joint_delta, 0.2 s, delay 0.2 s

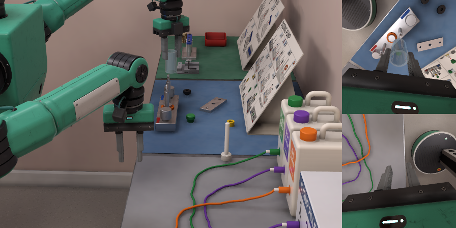R joints 98 69 -88 126 -82 95 -38, 449 -317 157, 0 1 -100, -100 -9 0, 31. L joints 122 56 -111 112 107 -89 -2, 520 291 208, 0 1 -100, 82 57 0, 37. Torso joints 644. Base. Camera 589 -1461 760, -4 92 -40, 100 4 0

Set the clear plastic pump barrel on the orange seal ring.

R499501500501499499500500 L437479464546439588558489
